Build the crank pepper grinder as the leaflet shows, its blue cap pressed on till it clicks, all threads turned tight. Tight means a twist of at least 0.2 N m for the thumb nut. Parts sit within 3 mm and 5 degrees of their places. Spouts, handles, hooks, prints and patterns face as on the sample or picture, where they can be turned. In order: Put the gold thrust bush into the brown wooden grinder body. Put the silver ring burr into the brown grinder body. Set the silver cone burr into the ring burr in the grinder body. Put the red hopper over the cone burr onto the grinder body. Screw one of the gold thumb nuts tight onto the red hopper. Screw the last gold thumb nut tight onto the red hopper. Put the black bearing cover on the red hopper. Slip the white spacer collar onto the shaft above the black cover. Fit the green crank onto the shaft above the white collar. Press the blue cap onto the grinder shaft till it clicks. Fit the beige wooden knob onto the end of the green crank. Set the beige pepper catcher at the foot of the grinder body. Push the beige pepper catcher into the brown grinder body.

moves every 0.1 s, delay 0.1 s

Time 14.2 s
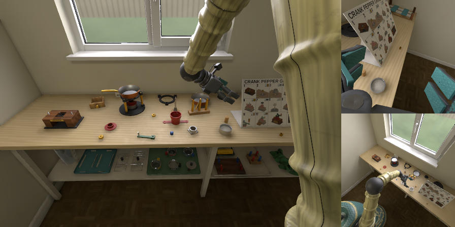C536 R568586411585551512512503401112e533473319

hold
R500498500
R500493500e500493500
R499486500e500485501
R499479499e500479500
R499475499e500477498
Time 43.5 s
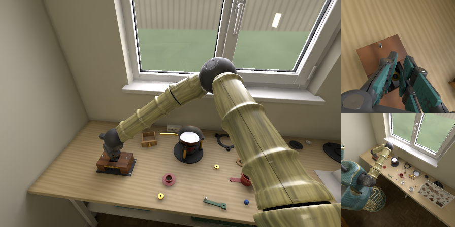C536 R418668391465585539574500567015e536548370

R500505499
R500506500
R500506500
R500505500
R500505499
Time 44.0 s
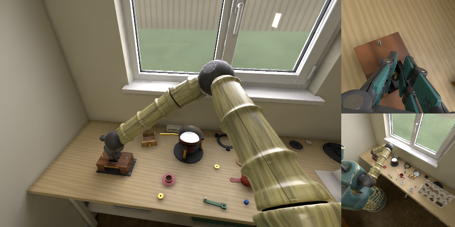C536 R418671391465585539574500567015e535550370

R500505499
R500506500
R500500500
hold
hold
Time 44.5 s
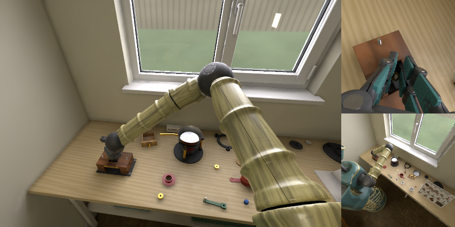C536 R418672391465585539574500567015e535552370

hold
hold
hold
R500500500500500500510
R500500500500500500509
hold
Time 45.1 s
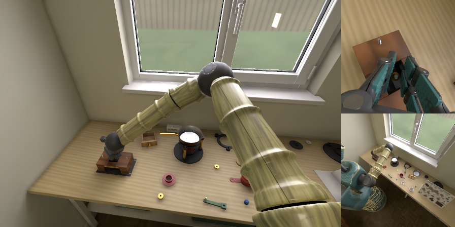C536 R418672391465585539574500567025e535552370

hold
R500498500
R500490499
R501480499
R508470500
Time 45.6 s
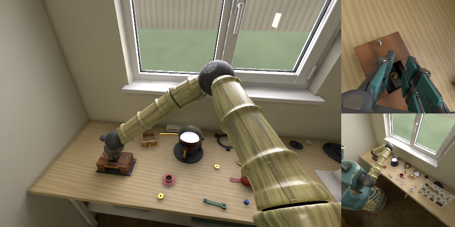C536 R419669391465585539574500567024e535550370

R517464501500502500500
R533466503500504500500
R548472504500505500500
R557478504499506500500
R559483504499506499540
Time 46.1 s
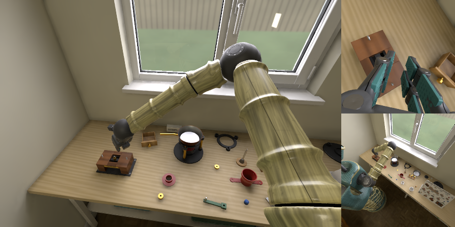C536 R435653392467585541578500562024e550537367

R560486504499506499540
R560487504499507499540
R561489504499508499540
R561491504499508499527
R562493503499509499500
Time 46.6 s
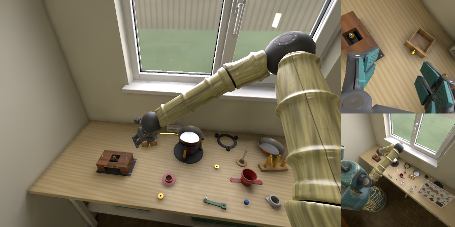C536 R467645394473586544585501552082e579529361

R561493503499509499500
R561494503499509499500
R562496502499509499500
R563498501499509499500
R563499501499510499500
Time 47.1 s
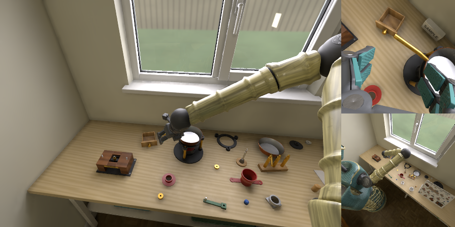C536 R500642395480586546593501538090e607527349

R562502500499510499500
R562504498499510499500
R562506497499510499500
R562509495499510499500
R561512493499510499500
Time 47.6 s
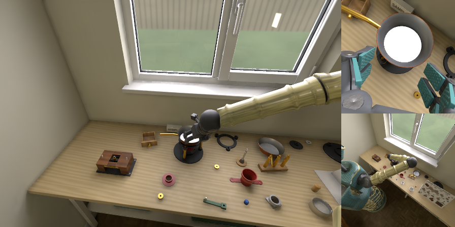C536 R533643394489587548598501521090e634531332

R560514490499510498500
R558516486499510498500
R556517483500510499500e542534457
R554517480499510499500e542539453
R551515479499510499500e539541450
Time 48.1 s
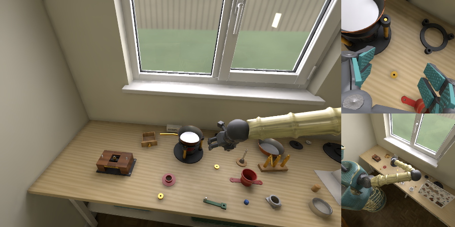C536 R564652387498588548600501503090e658545311

R543512480500508499500e532541452
R534509482500506499500
R528506484499506499500
R527506484499506499500
R526506484499505500500
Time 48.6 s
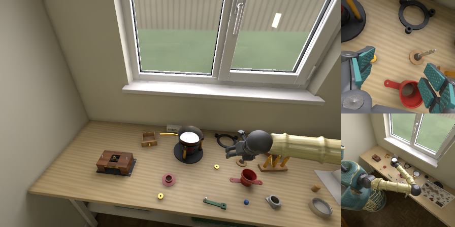C536 R584657377504588547600500491090e674568285

R525507482500505500500e510562452
R525506481500505499500e505549456
R525506481500505499500e503538456
R527506478500506499500e499540452
R531509472499507499500
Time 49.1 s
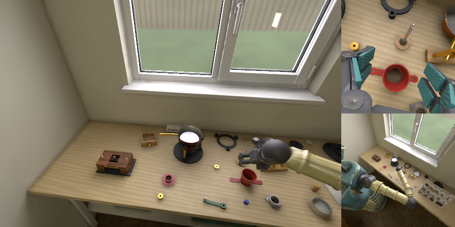C536 R598660367508589546598501482090e679597259

R533511468499507500500
R535516462500508500500
R534518459500508499500
R528519460500508499500
R521517466500507500500
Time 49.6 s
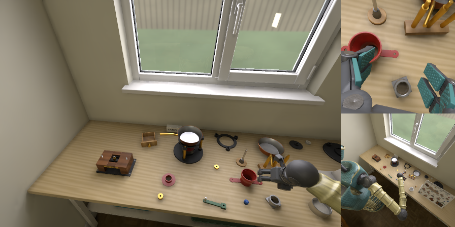C536 R616668348514589544595501468090e673619225

R515515475499505500500
R510511483499503499500
R504506491
hold
hold
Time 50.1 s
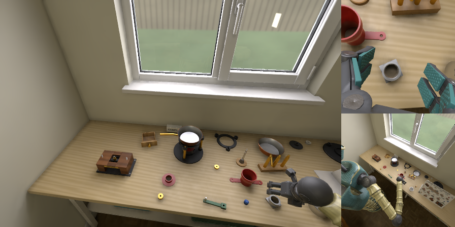C536 R622674338517589542593500462090e667624207

hold
R499507504500500500478
R498515506e501505507
R497520506
R497522504
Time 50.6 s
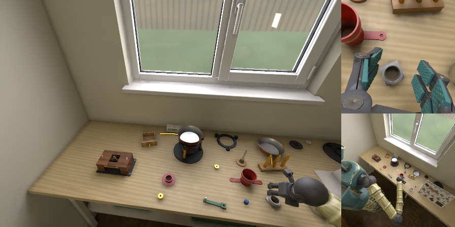C536 R622678339517589542593500462068e668624208

R499518502
R499513500
R499506500
hold
R500500500
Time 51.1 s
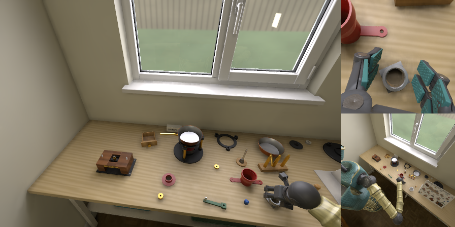C536 R622685340517589542593500462068e668625210

R500500499500500500469
hold
R499499500
hold
hold
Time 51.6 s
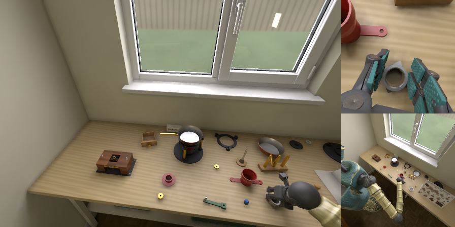C536 R622685340517589542593500462045e668625210

hold
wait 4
R499488501
R499477503
R499467511500499500500
R499462522500497500500e509492524
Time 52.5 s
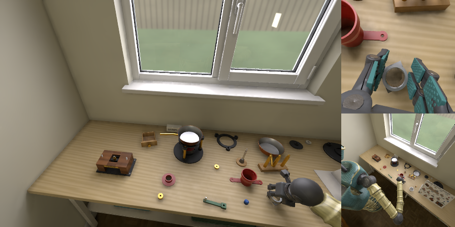C536 R621679341517589542593500463045e668624211

R498459534500496500500
R494459543500495500500
R488461547500494500500
R482464548500493500500
R475467546501492500500
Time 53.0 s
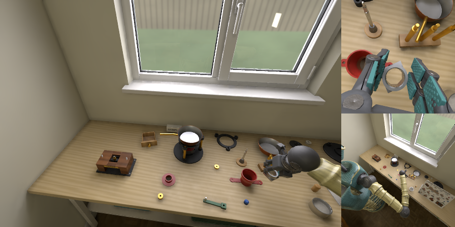C536 R618658362513589543596500471045e675615233

R469470544501492500500
R463474538500492500500
R458477533500492500500
R453481527501491500500
R448483522501491501500
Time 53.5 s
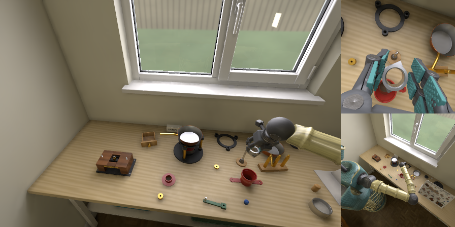C536 R600645383507589545599500485045e678588267

R444486518500491501500
R440488515500490500500
R438490512500489500500
R437492509500489501500
R437493507500490501500
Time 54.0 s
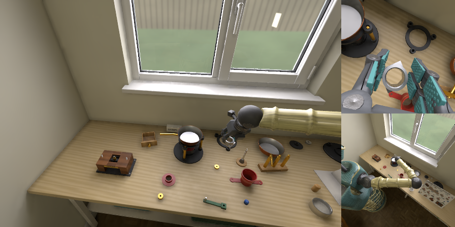C536 R569638393499589546600499503045e667556298

R437494505500490501500
R437496503500490501500
R437497502500489501500e459479542
R437498500500489500500e457483541
R437499499500490501500
